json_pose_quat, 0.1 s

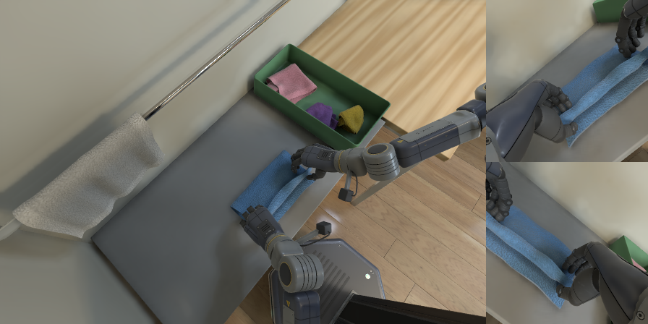R 388 -147 30, 12 12 -98, 97 17 14, 30, tips 15 24 124, 21 69 125, 4 69 125, -13 70 122, -28 72 109. L 380 41 31, 12 -12 -99, -98 17 -14, 29, tips 15 -25 124, 21 -69 125, 4 -69 126, -12 -70 122, -28 -71 109. Camera 315 171 775, 28 -28 -92, -74 -67 -3
{"right": {"position": [0.388, -0.147, 0.030], "rotation": [0.008, 0.637, 0.765, 0.088], "gripper": 0.030, "thumb": [0.015, 0.024, 0.124], "index": [0.021, 0.069, 0.125], "middle": [0.004, 0.069, 0.125], "ring": [-0.013, 0.070, 0.122], "little": [-0.028, 0.072, 0.109]}, "left": {"position": [0.380, 0.041, 0.031], "rotation": [0.006, -0.637, 0.766, -0.086], "gripper": 0.029, "thumb": [0.015, -0.025, 0.124], "index": [0.021, -0.069, 0.125], "middle": [0.004, -0.069, 0.126], "ring": [-0.012, -0.070, 0.122], "little": [-0.028, -0.071, 0.109]}}

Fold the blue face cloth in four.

{"right": {"position": [0.386, -0.147, 0.031], "rotation": [0.002, 0.638, 0.766, 0.081], "gripper": 0.038, "thumb": [0.015, 0.020, 0.124], "index": [0.021, 0.074, 0.125], "middle": [0.004, 0.074, 0.125], "ring": [-0.013, 0.073, 0.122], "little": [-0.027, 0.076, 0.109]}, "left": {"position": [0.379, 0.042, 0.033], "rotation": [0.001, -0.638, 0.766, -0.077], "gripper": 0.036, "thumb": [0.015, -0.022, 0.124], "index": [0.021, -0.072, 0.125], "middle": [0.004, -0.072, 0.126], "ring": [-0.012, -0.072, 0.122], "little": [-0.028, -0.074, 0.109]}}
